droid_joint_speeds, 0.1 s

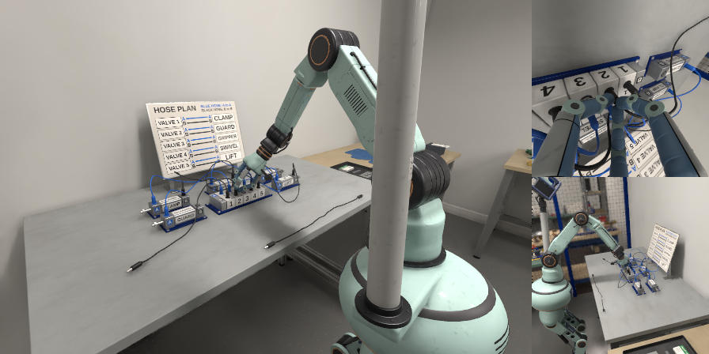R joints 8 31 107 69 40 -126, 541 65 933, 32 54 -77, 38 68 63, 5, tips 0 -19 147, 6 -2 143, -7 -1 143. Torso joints 278. Base. Camera -211 589 1321, 70 -62 -36, -66 -75 3

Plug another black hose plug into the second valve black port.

[0.00, 0.00, 0.00, 0.00, 0.00, 0.00, 0.94, 0.000, 0.000, 0.000, -0.012, 0.007, 0.002, 0.016, 0.000, -0.002, 0.000, 0.000, 0.000, 0.00]
